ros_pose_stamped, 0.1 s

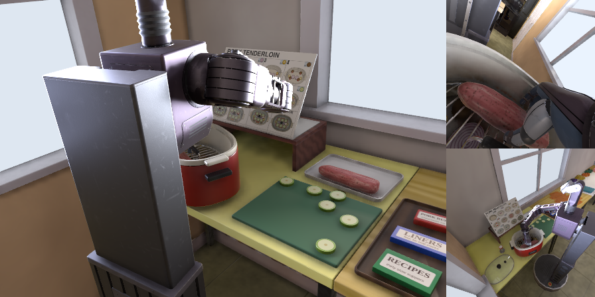R 275 182 132, 0 0 -100, -79 61 0, 36, tips 13 6 104, 13 73 105, 6 37 62, -8 34 55, -18 33 50. Base. Camera -515 -519 628, 75 50 -43, 52 -85 -8
pose: {position: {x: 0.2751, y: 0.1823, z: 0.1324}, orientation: {x: -0.440, y: 0.898, z: 0.001, w: 0.001}}
gripper: {position: 0.0365}
thumb: {thumb_x: 0.0126, thumb_y: 0.0057, thumb_z: 0.1044}
index: {index_x: 0.0128, index_y: 0.0728, index_z: 0.1053}
middle: {middle_x: 0.0057, middle_y: 0.0367, middle_z: 0.0619}
ring: {ring_x: -0.0080, ring_y: 0.0340, ring_z: 0.0550}
little: {little_x: -0.0183, little_y: 0.0327, little_z: 0.0496}
base: {forward: 0.0000, left: 0.0000, turn_left: 0.000}

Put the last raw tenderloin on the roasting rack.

pose: {position: {x: 0.2837, y: 0.1630, z: 0.1653}, orientation: {x: -0.394, y: 0.919, z: -0.003, w: -0.002}}
gripper: {position: 0.0364}
thumb: {thumb_x: 0.0126, thumb_y: 0.0058, thumb_z: 0.1044}
index: {index_x: 0.0125, index_y: 0.0735, index_z: 0.1055}
middle: {middle_x: 0.0057, middle_y: 0.0374, middle_z: 0.0615}
ring: {ring_x: -0.0080, ring_y: 0.0339, ring_z: 0.0543}
little: {little_x: -0.0173, little_y: 0.0327, little_z: 0.0490}
base: {forward: 0.0000, left: 0.0002, turn_left: 0.000}
